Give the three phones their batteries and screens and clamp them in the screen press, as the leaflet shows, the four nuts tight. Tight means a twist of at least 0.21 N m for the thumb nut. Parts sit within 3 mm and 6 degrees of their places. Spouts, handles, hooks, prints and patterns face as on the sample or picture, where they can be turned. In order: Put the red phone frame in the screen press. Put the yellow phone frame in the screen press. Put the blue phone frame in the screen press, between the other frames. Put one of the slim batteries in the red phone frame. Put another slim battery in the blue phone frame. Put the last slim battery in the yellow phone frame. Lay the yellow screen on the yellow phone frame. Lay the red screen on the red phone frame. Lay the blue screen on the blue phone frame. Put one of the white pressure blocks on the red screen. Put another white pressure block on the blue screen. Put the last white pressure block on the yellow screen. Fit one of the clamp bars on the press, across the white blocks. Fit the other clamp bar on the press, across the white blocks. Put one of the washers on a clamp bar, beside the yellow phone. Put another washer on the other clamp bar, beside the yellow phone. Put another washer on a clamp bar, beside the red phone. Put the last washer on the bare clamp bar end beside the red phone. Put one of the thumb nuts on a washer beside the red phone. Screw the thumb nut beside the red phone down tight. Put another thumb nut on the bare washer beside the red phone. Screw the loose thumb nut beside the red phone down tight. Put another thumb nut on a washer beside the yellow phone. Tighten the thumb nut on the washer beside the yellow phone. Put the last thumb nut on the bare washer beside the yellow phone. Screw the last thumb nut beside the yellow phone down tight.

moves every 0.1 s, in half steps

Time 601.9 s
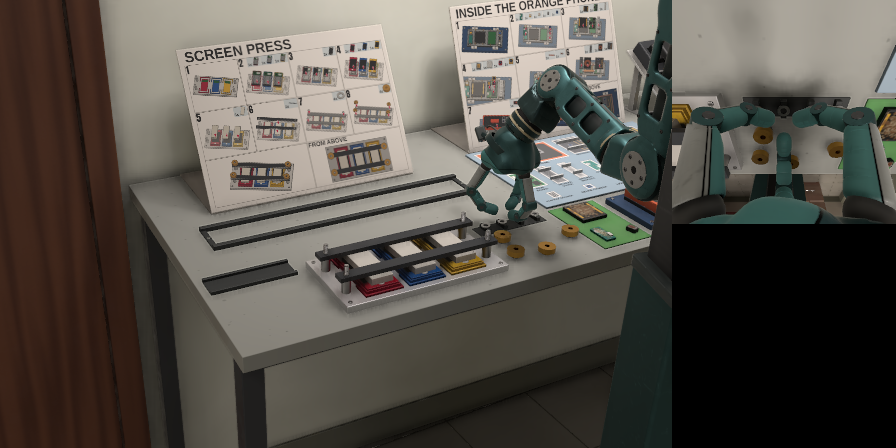C527 R575676599500600500600500492024t500480636i517510636m482510637e613624535

R500526500
R500528500
R500520500
R500512500
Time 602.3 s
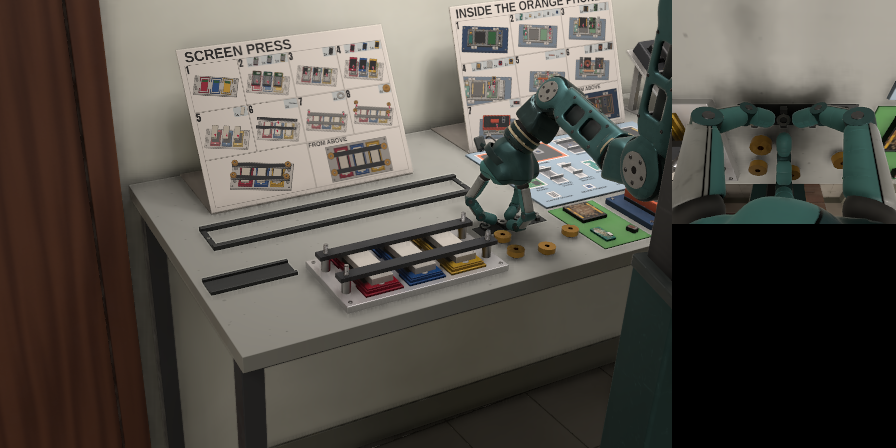C527 R575681599500600500600500492024t500480636i517510636m482510637e613624535

hold
hold
hold
Rt500505500i496498500m504497500
hold
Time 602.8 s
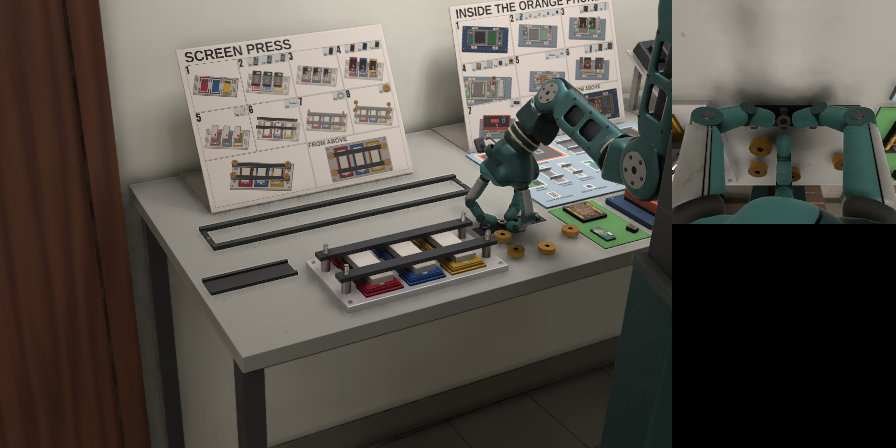C527 R575681599500600500600500492024t500480636i517510636m482510637e613624535

Rt500505500i496497500m505497500
Rt500504500i496497500m505497500
Rt500499500i499500500m505497500
Rt500500499i499499499m501499499
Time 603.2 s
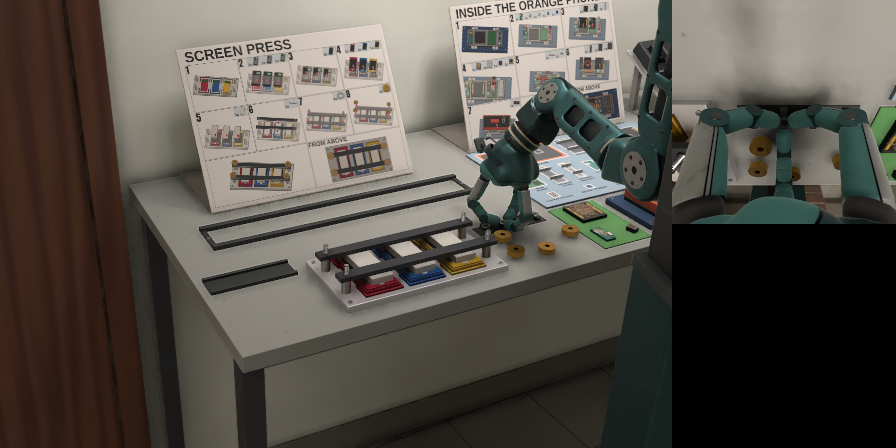C527 R575681599500600500600500492013t500485637i513507637m488507637e613624535

Rt500502498i496498497m503499497
hold
Ri497499499
Rt500501500
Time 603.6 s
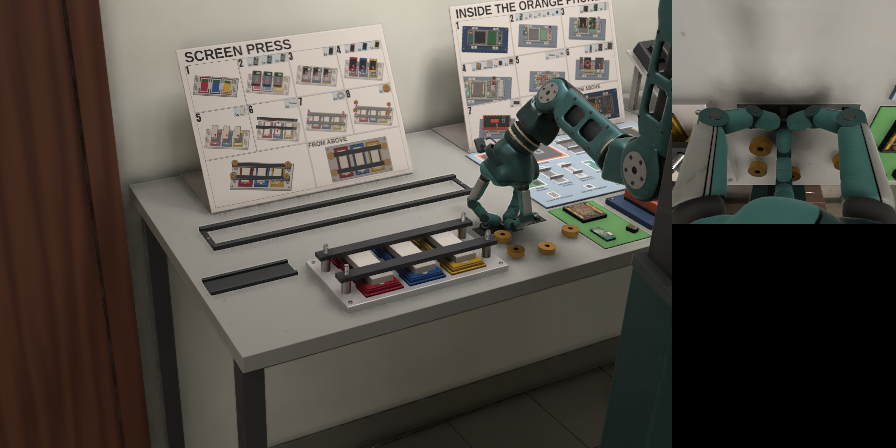C527 R575681599500600500600500492011t500486635i511507635m489507636e613624534

R500490500
R498474499i498499499m503498498
R490454492t500501500m502499499
R475438481
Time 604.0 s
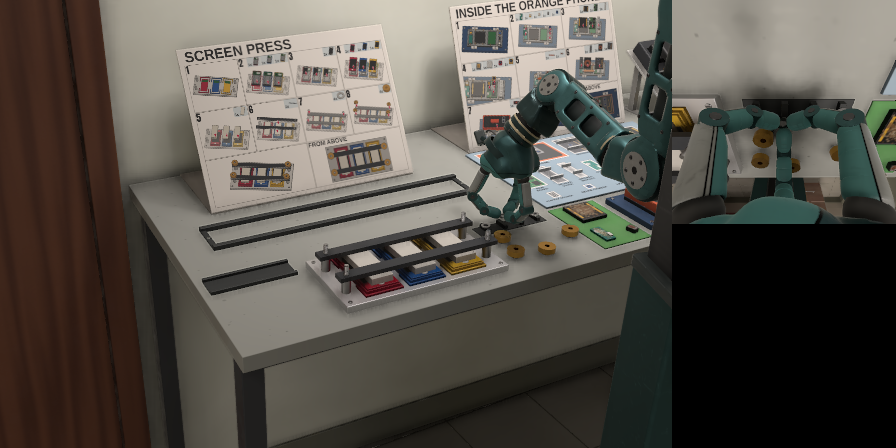C527 R574676598500600500600500492010t500486636i511506636m489506635e613624534

R456438467t500502499
R435448454
R429464447
R434482451
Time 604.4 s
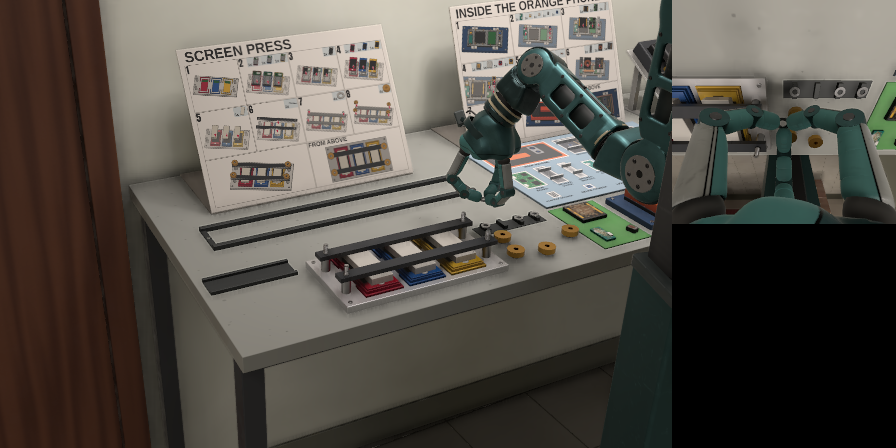C527 R562665589501600500600500492010t500486636i511506636m489506636e613624533

R451498463
R471510478
R488512492
hold
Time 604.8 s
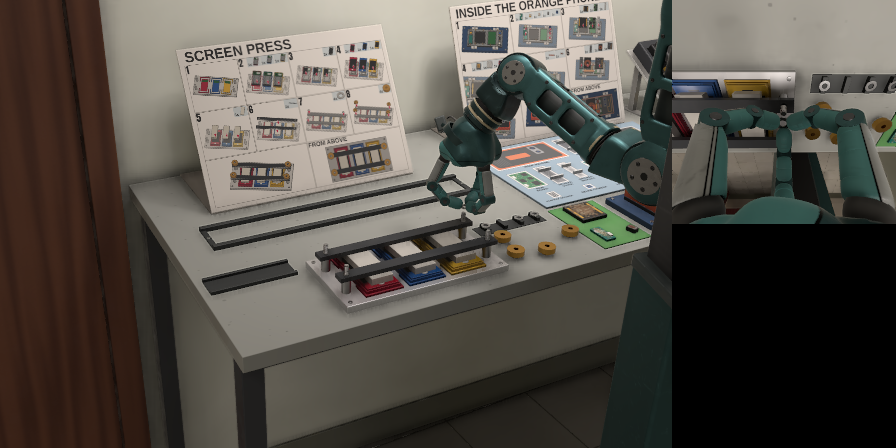C527 R555666584501600500600499492010t500486636i511506636m489506636e613624533

hold
hold
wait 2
R501504504
R500510506
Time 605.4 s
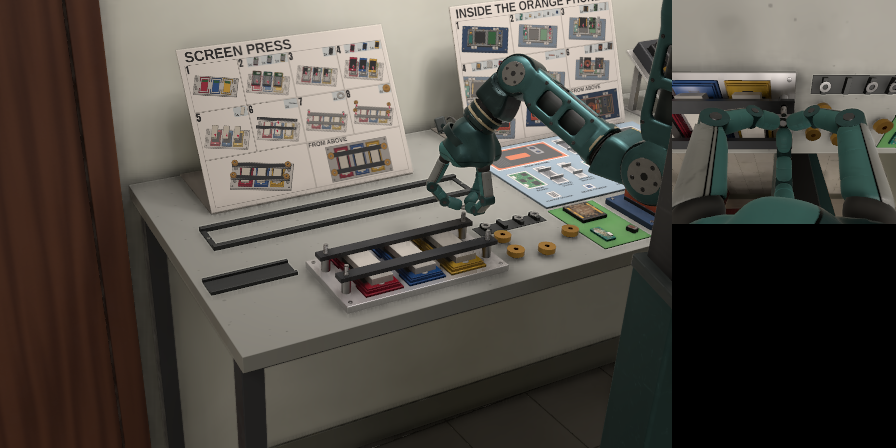C527 R555666584500600500600500492010t500486636i511506636m489506636e613624533

R498510506
R499510504
R499510502
R500510500
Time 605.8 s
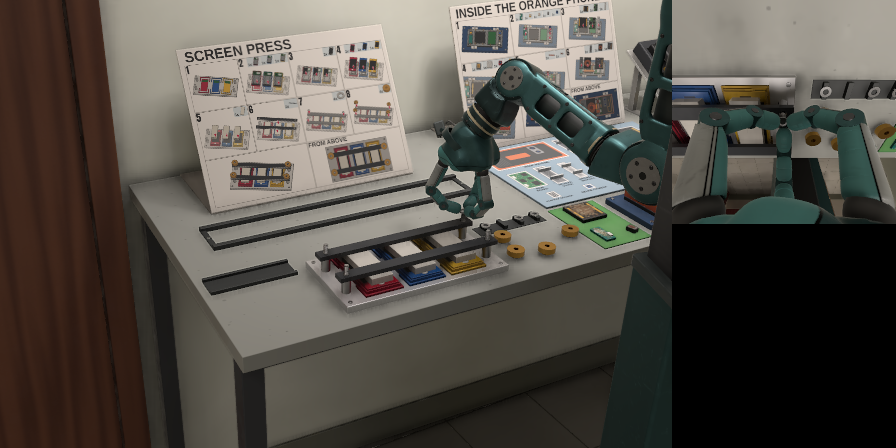C527 R555668585500600500600500492010t500486636i511506636m489506636e613624533

R501512498
R501516498
R500516500
R500514500
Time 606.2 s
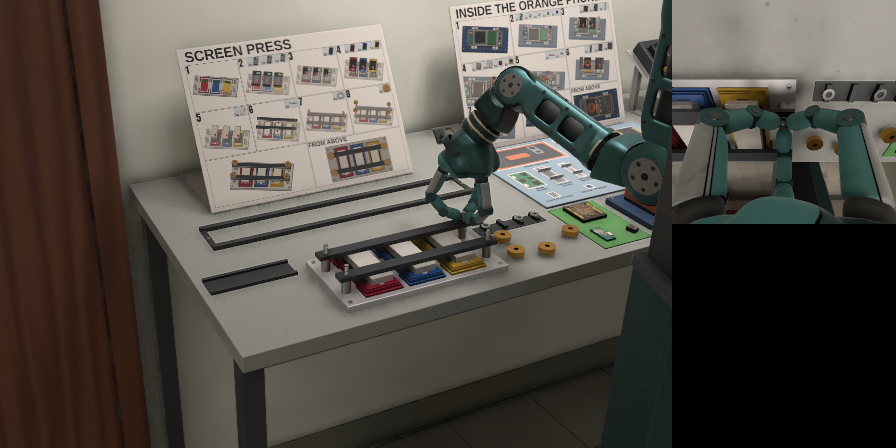C527 R555671585500600500600500492010t500486636i511506636m489506636e613624533

R500508500
hold
hold
Ri499500500m501499500
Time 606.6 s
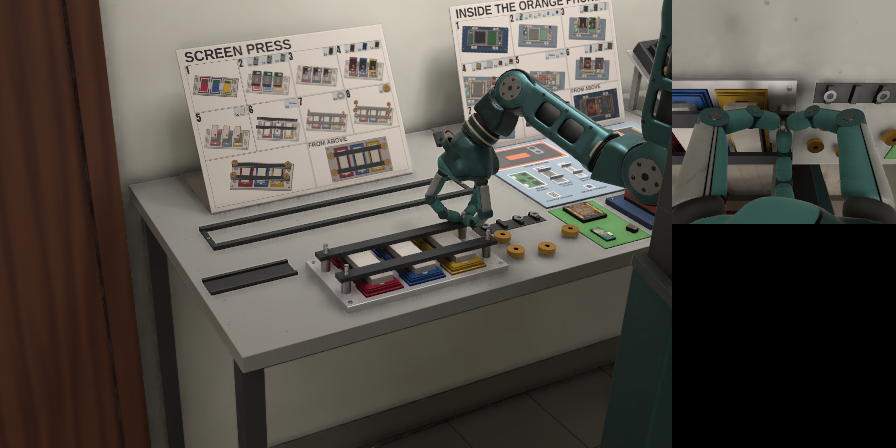C527 R555672585500600500600500492010t500486636i511506636m489506636e613624533

Rt500501500m501500500
Rt500499500i501501500m499500500
Rt500498500i502501500m498501500
Rt500497500i503502500m497502500
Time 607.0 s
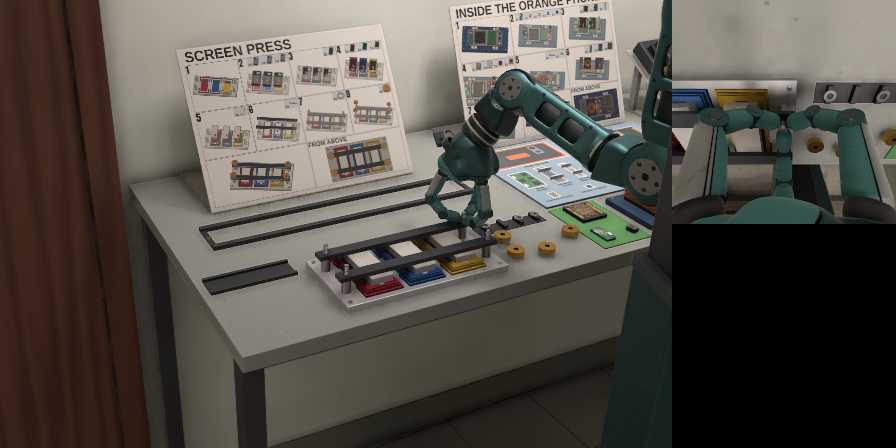C527 R555672585500600500600500492011t500485636i511507636m489507636e613624533

Rt500496500i503502500m497502500
Rt500494501i506503501m495503500
Rt500494501i506504501
Rt500494501i504502501
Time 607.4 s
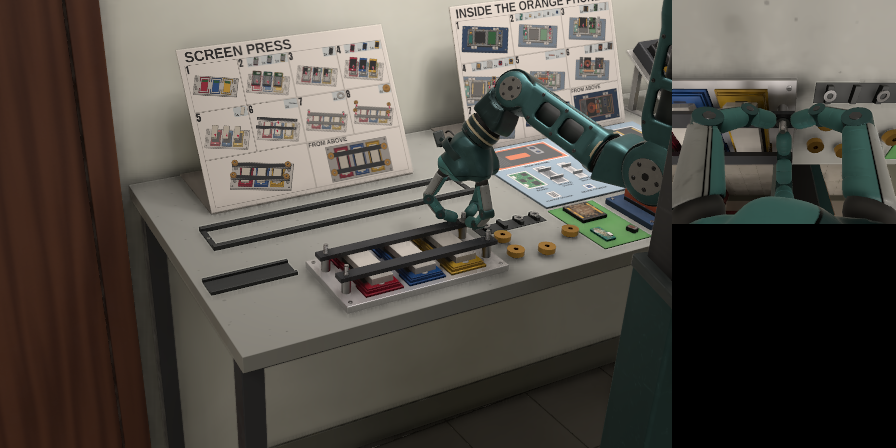C527 R555672585500600500600500492022t500480636i516509636m484509636e613624533

Rt500496501
hold
R500500500
R499490502t500499502
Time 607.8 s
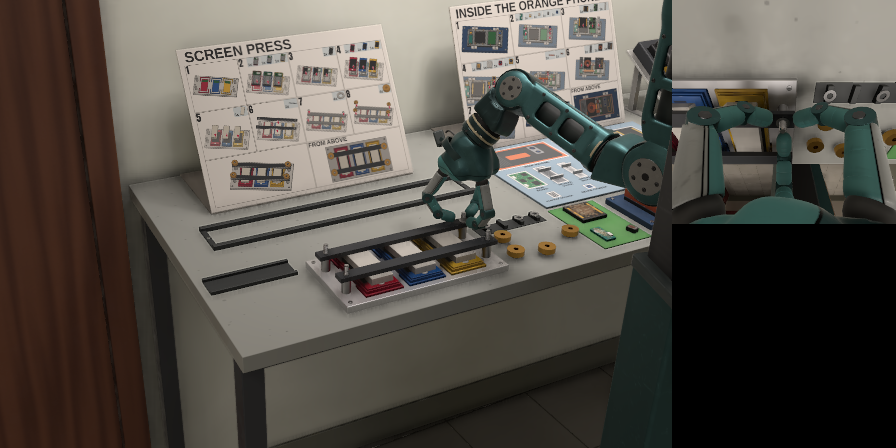C527 R555672585500600500600500492026t500477636i518510636m483510636e613624533

R501476504t500501501i499500500m501500500
R512470514t500504498i496498498m504498498
R530474531t500505498i495497498
R550488541t500502500i501500501m499501501
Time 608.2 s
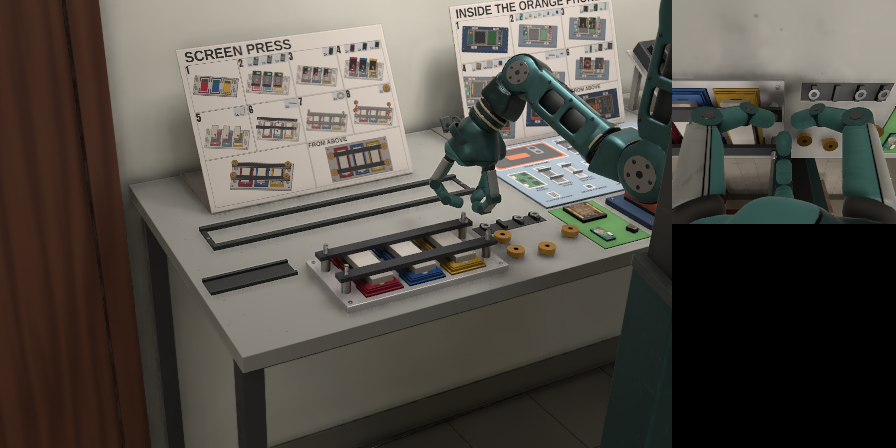C527 R559667589500600500600500492019t500480635i514508635m486508635e612624534

R565504546
R574520543
R575528541
R569530535
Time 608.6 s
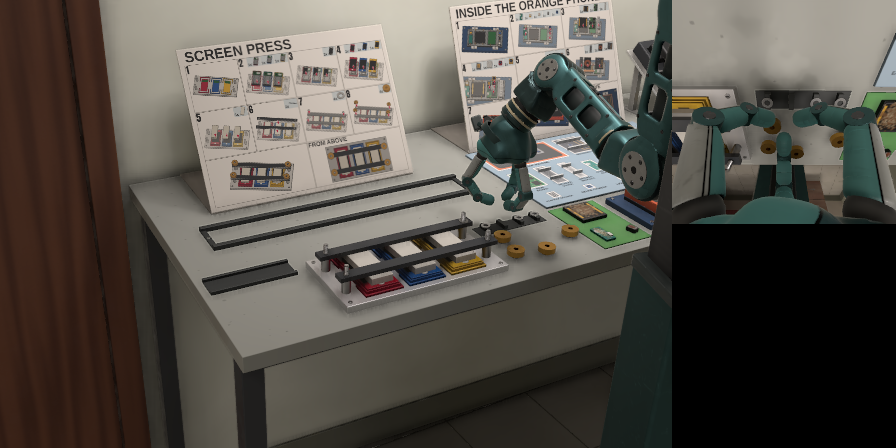C527 R574671598500600500600500492024t500480637i517510637m483510637e613624535

R558528529
R546524521
R527516513
R513508506
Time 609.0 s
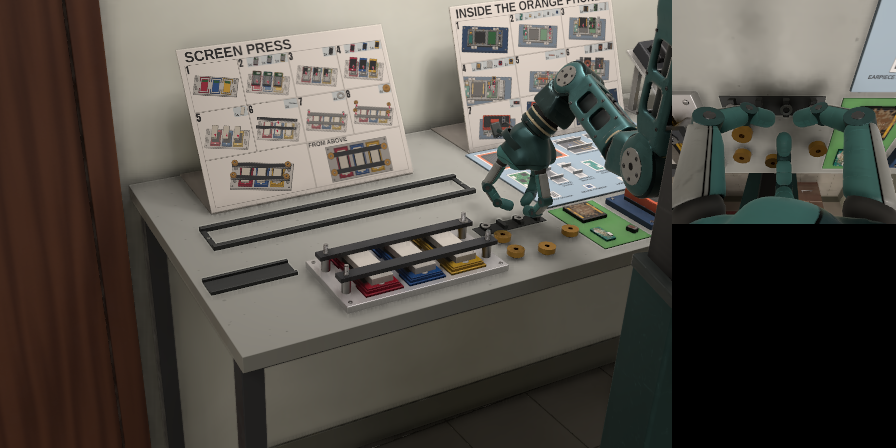C527 R582675602500600500600500492024t500480637i518510637m483510637e613624536

hold
hold
R500500500
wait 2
R500514500
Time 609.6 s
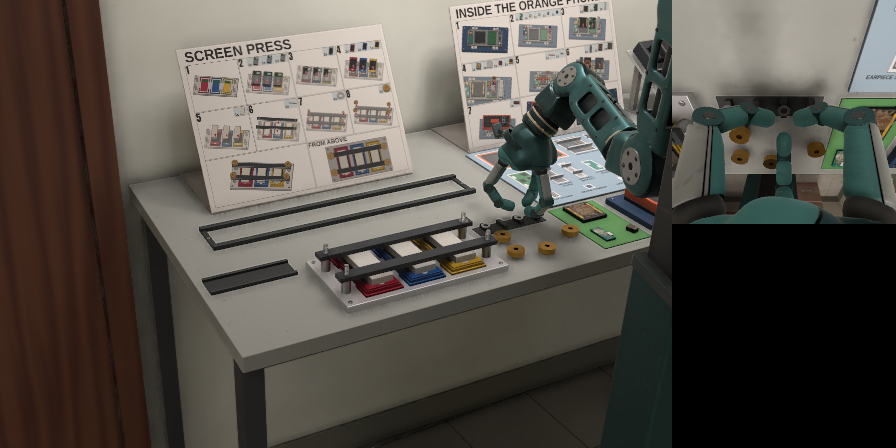C527 R583675602500600500600500492024t500480637i518510637m483510637e613624536

R500526500
R500526500
R500520500
R500512500
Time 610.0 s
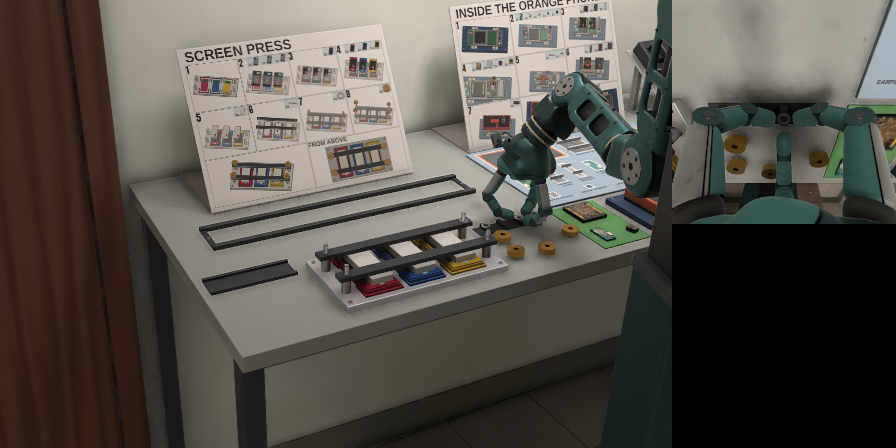C527 R583680602500600500600500492024t500480637i518510637m483510637e613624536

hold
hold
hold
Rt500505500i495497500m504497500
hold
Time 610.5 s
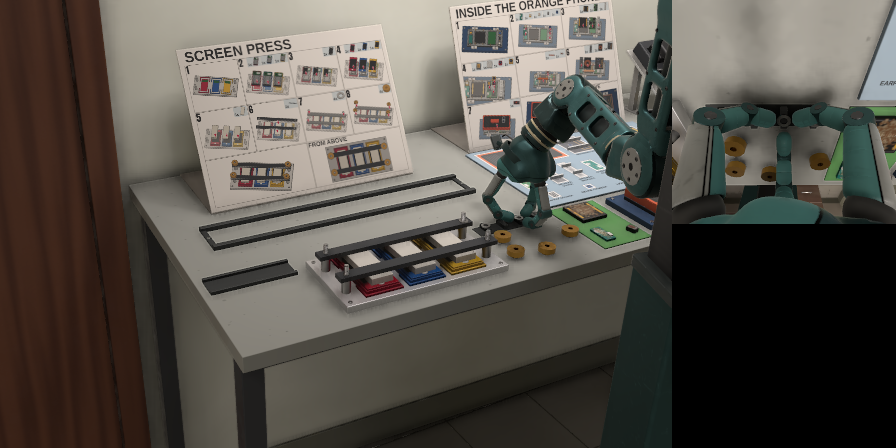C527 R583681602500600500600500492020t500482637i516509637m484509637e613624536

Rt500505500m505497500
Rt500504500i495497500m505497500
Rt500499500i500500499m505497500
Rt500500499i497498498m502499499
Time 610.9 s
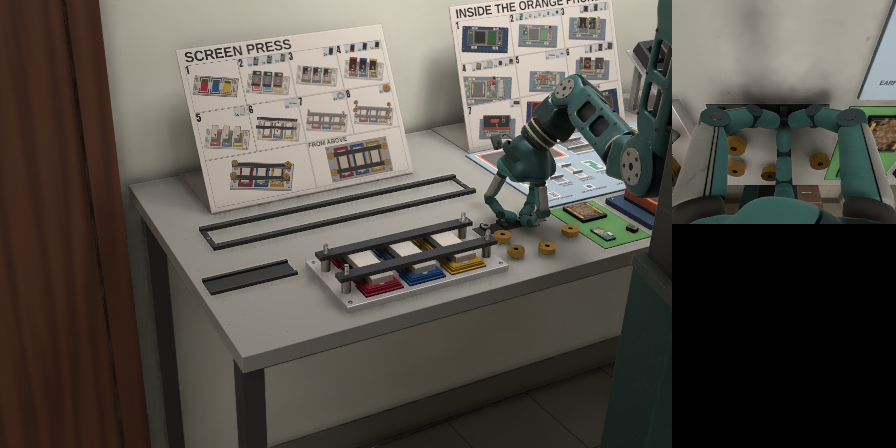C527 R583681602500600500600500492012t500485637i513507637m489506637e613624536

Rt500502498i495497496m503498497
Rt500503498
Ri497498499m502499498
hold
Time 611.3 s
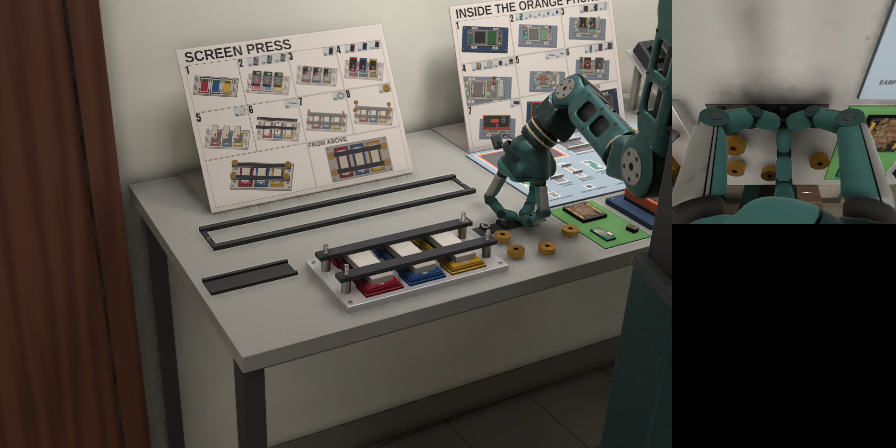C527 R583681602500600500600500492010t500486635i511506636m489506636e613624536

R498492499i497498499m503498498
R496476499i497498498m504498497
R491458489500496500500m503498498
R485446470500488500500i498499499m501499499
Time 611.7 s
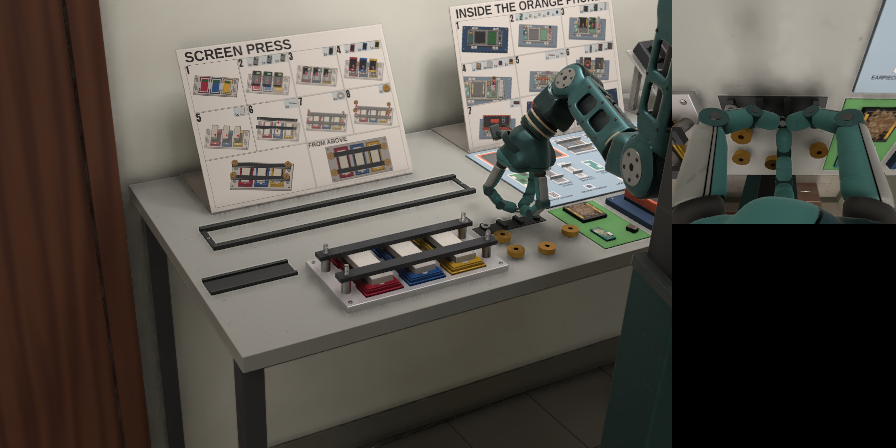C527 R581674601500600500600500494009t500485636i510506636m490506636e613624536

R472446449500482500500
R463454433498474499500
R457466425498470499500i498499498m502498498
R458478423498468499500t500503499i497499498m503498498
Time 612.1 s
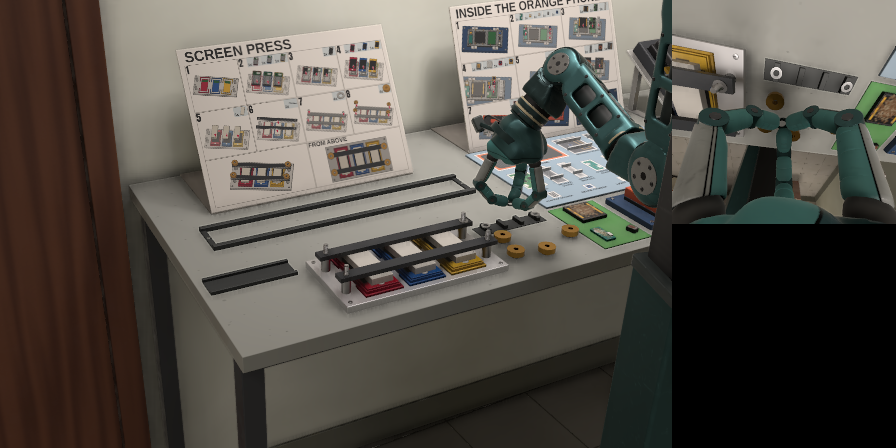C527 R574666587501600500599499514009t500485636i510506636m489506636e615624530

R458486428499468502500
R460490430499468502500i497499498
R466494436497470501500
R471500446498472499500
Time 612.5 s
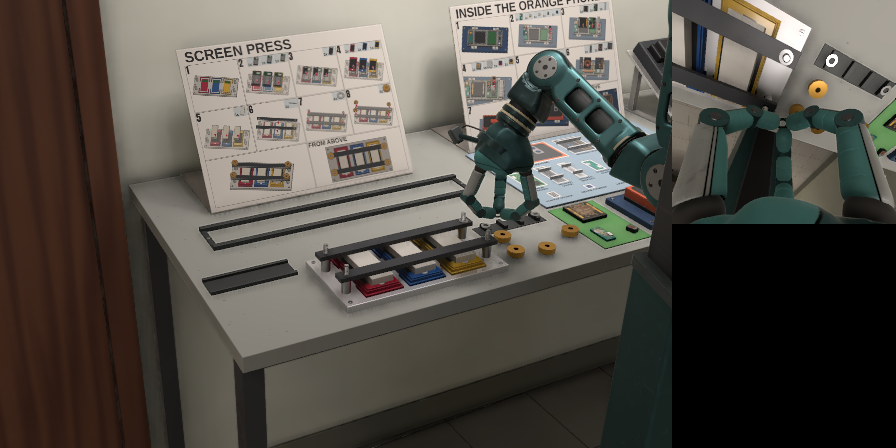C527 R566664572500600500593500536009t500486636i510506636m489506636e618623526

R476506463500480500500
R487512477499488502500t500502499i498500499m501499499
R495510490m501499499
Ri498500498m501499499
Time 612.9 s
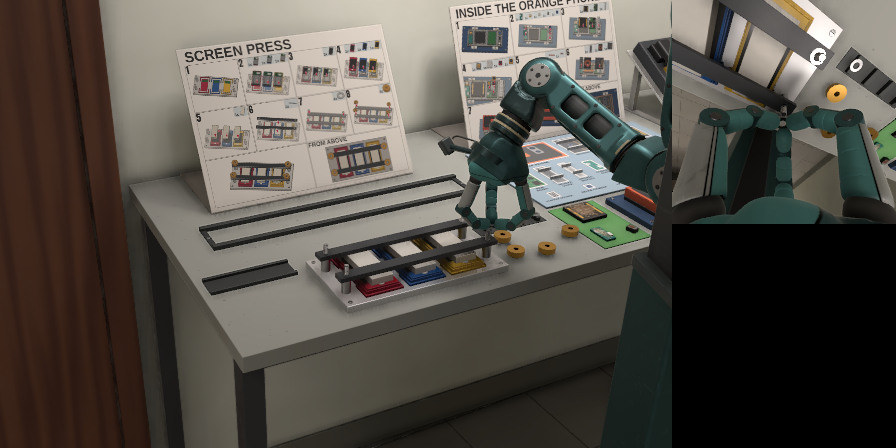C527 R563666568500600500590500543010t500486636i510506636m489506636e619623525

Ri498500498m501498499
R500500500
hold
R500500500500498500500
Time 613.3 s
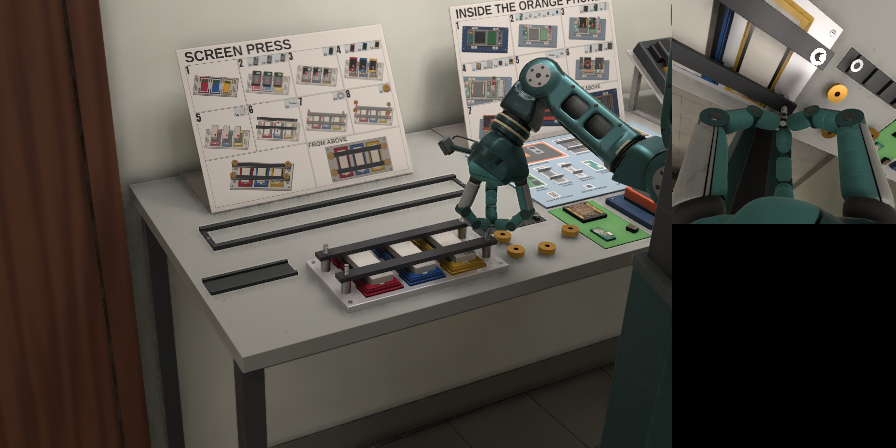C527 R563666568500600500590500543010t500486636i511506636m489506636e619623525

R500500500
hold
hold
R497506503
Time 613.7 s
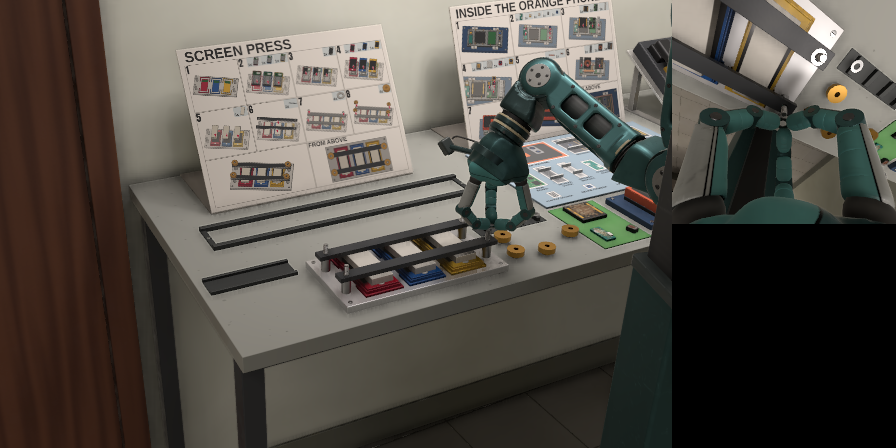C527 R563666568500600500590500544010t500486636i511506636m489506636e619623525

R494510506i498500499m502498499
R494512506i498500499
R497510503i498500499m502498498
R500510500i497500499m501499499
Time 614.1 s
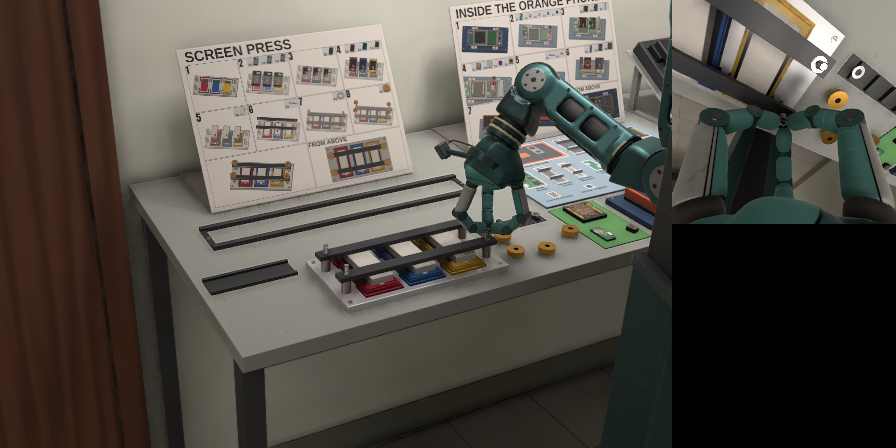C527 R562668569500600500590500544010t500486636i511506636m489506636e618623526

R503510499i497500499m501499499
R503514499i497500498m501499499
R500516500i497500498m501498499
R500516500i497500498m501498499
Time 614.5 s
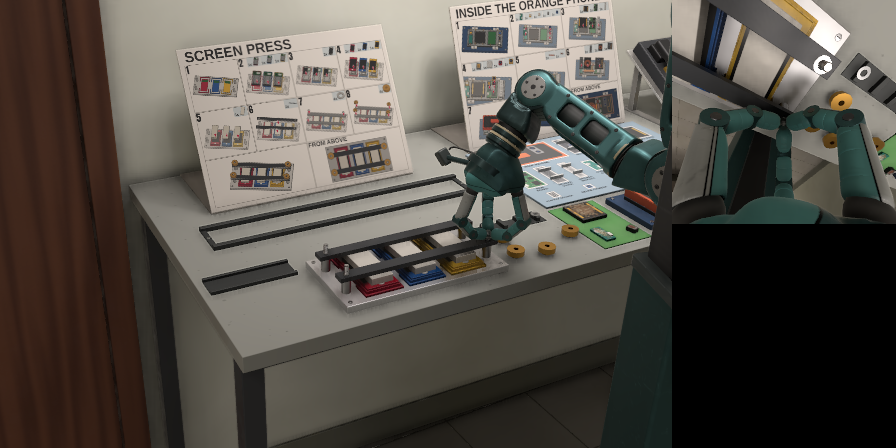C527 R562671569500600500590500543010t500486636i511506636m489506636e619623526

R500514500i497500499m501498499
Ri497500499m501498499
Ri497500499m501498499
Ri497500498m501498499
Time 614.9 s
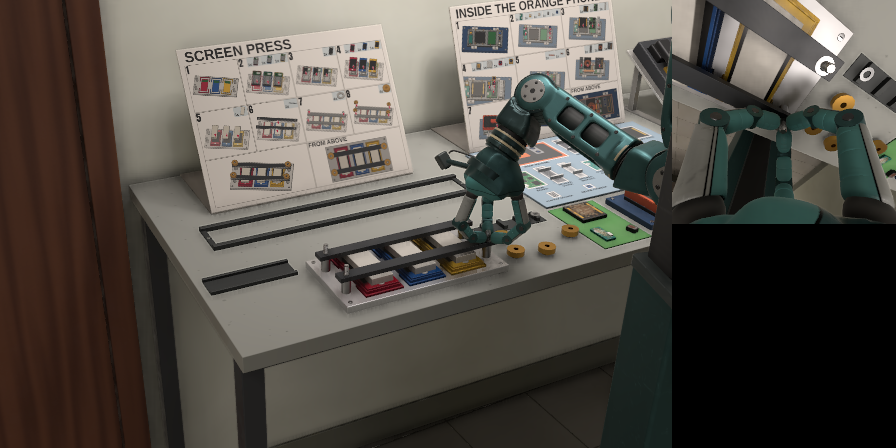C527 R562672569500600500590500544010t500486636i511506636m489506636e619623525

Ri497500498m501498499
Rt500501499i498500499
Ri499500500m500499500
Rt500499500i501500500m499500500
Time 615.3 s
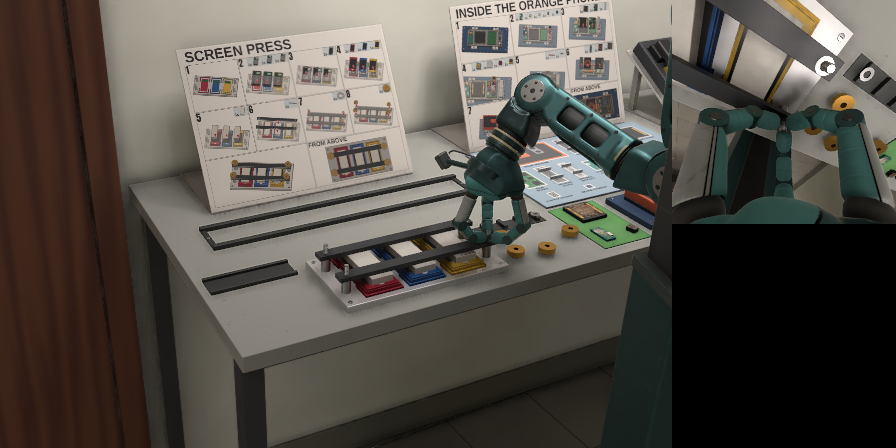C527 R562672569500600500590500544010t500486636i511506636m489506636e619623525

Rt500499500i501501500m499501500
Rt500498500i502501500m498501500
Rt500497500i503502500m497502500
Rt500494501i507504501m495503501
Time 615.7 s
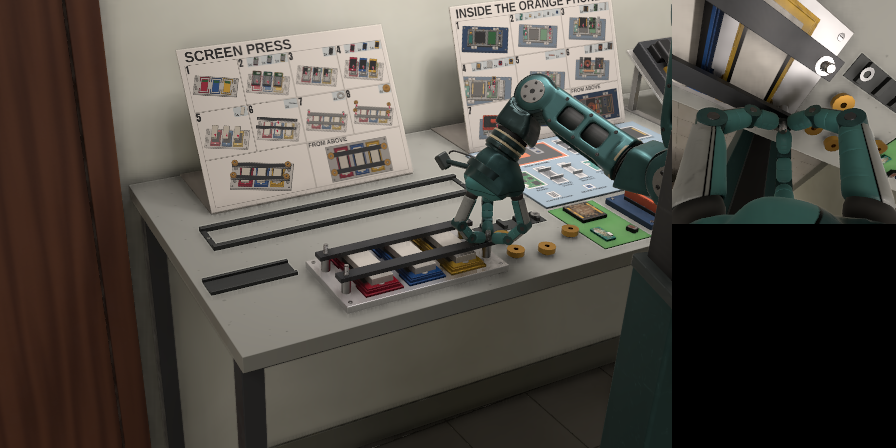C527 R562672569500600500590500544013t500484635i512507635m488507636e619623525

Rt500493501i507504501
Rt500494501i505503501m496502501
Rt500495501m496502501
hold
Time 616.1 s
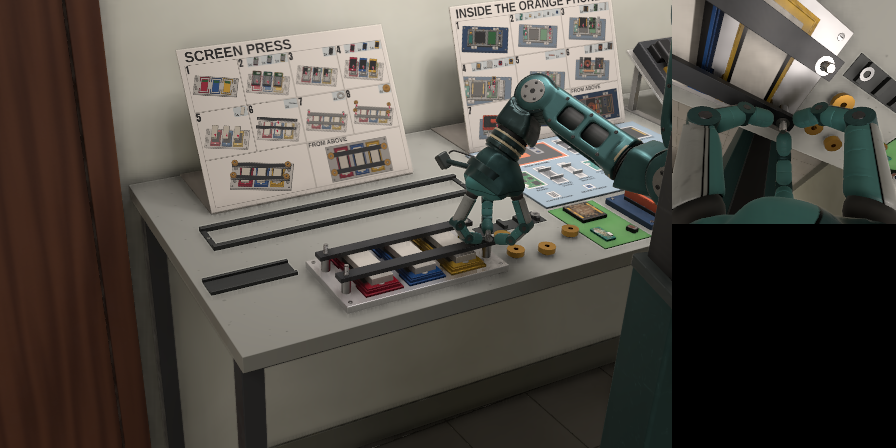C527 R562672569500600500590500544025t500477636i518510636m483510636e619623525

Rt500498501
R499496502
R499482502500502500500t500501501m501500500
R501470509500504500500t500503499i498499499m503498498
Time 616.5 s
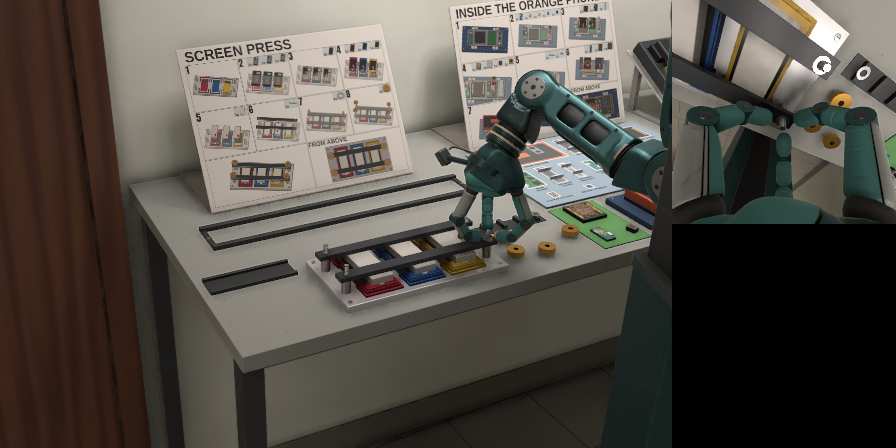C527 R562670569500600500590500543027t500477637i518510636m482510637e619623525

R514468528500512500500t500505498i495497497m505497497
R530474550498522499500t500502500i499500500m501500500
R544488567498528499500m498501501
R551504575500530500500
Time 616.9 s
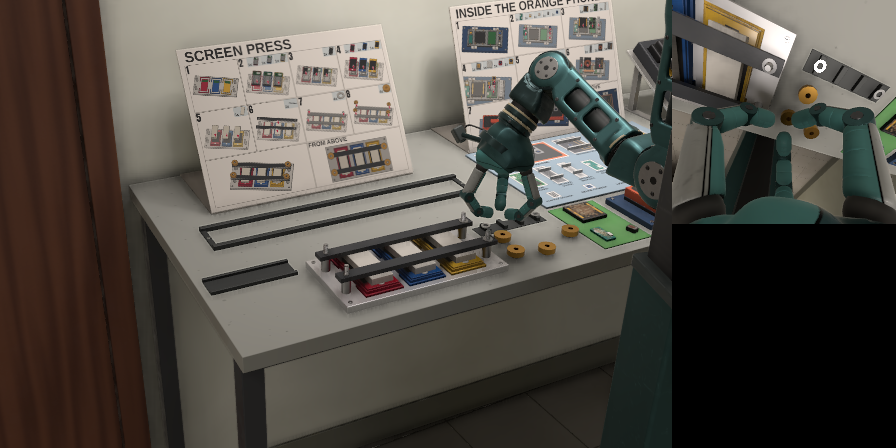C527 R569666580499600499596501528023t500480636i516510636m483510636e616624528

R558516575501532498500
R559520576503530499500
R561522572503528499500
R559524572501526498500
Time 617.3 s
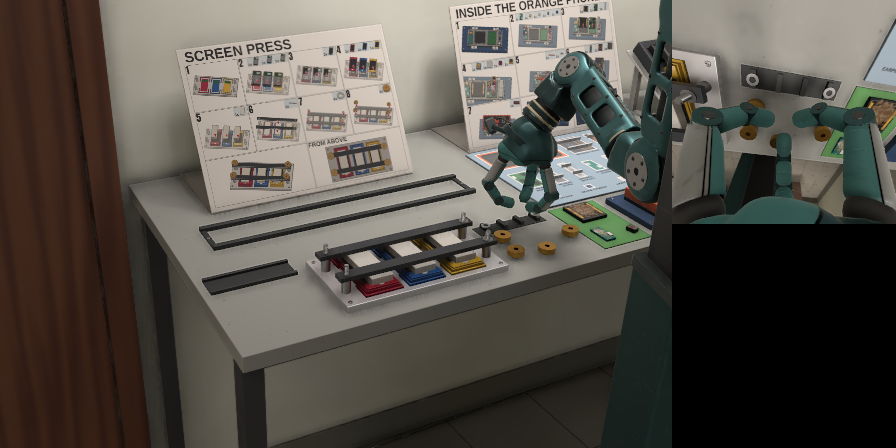C527 R582670596499600499600501506024t500480637i517510636m482510636e614624533

R553524563501524498500
R544522552503520499500
R529516535503514499500
R517508520501508498500
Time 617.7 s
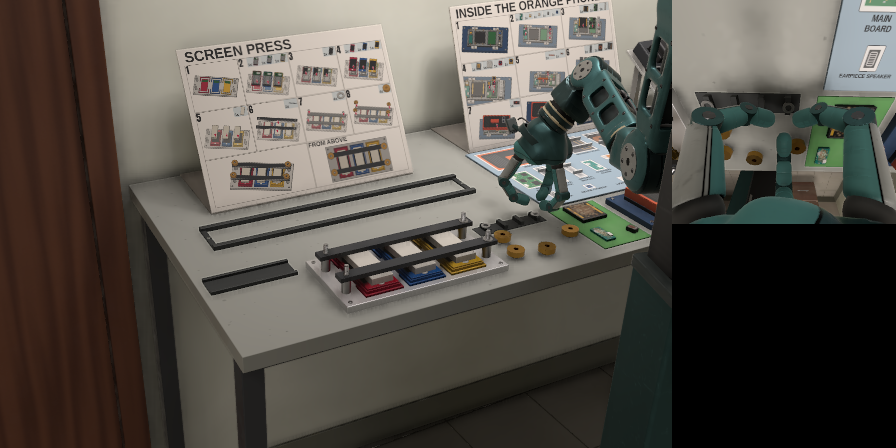C527 R590674606500600500600500493024t500480637i517510636m482510636e613623539

R506502508
hold
hold
hold
hold
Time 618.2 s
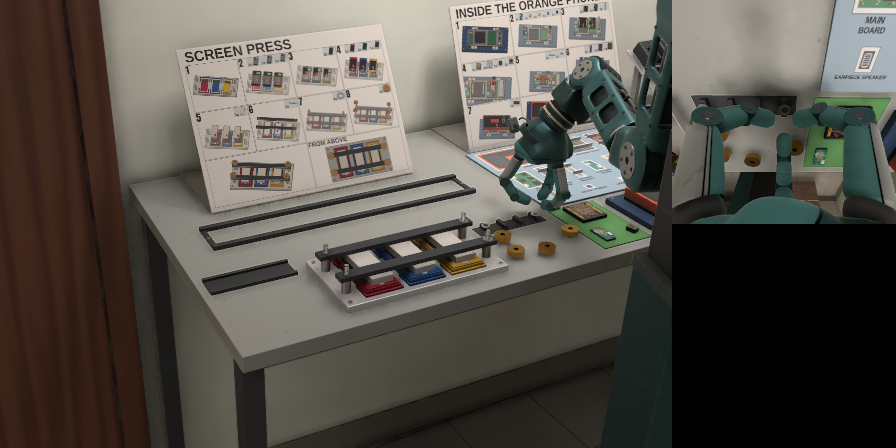C527 R590674606500600500600500493024t500480637i517510636m482510636e613623540

R500518500
R501534498
R501534498
R500522500
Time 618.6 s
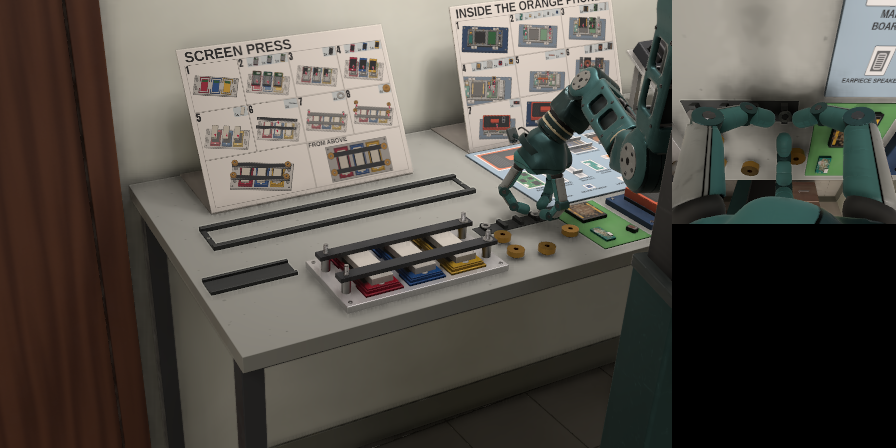C527 R590679606500600500600500493024t500480637i517510636m482510636e614623539

R501512503
hold
R500500500
hold
Rt500503500i498499500m502499500
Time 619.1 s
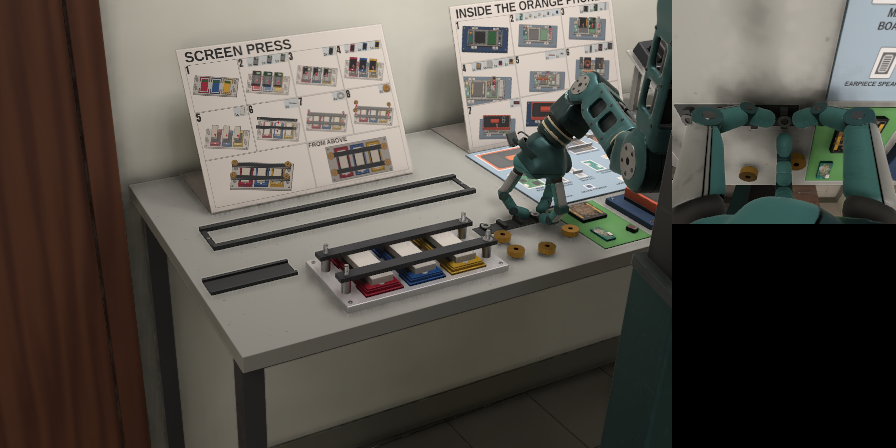C527 R591681606500600500600500493024t500480637i517510636m482510636e613623539

Rt500505500i496498500m504498500
Rt500505500
Rt500504500i496498500m504498500
Rt500504500i496498500m504498500
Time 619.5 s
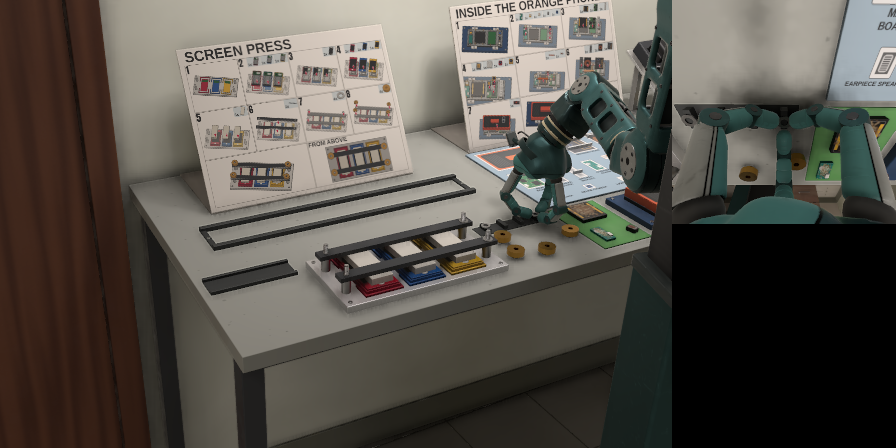C527 R591681606500600500600500493015t500485637i513508636m486508636e614623539

Rt500499500i501500500m504498500
Ri501500500m504498500
Rt500501498i497498498m501499498
Rt500504498i495497497m502499497
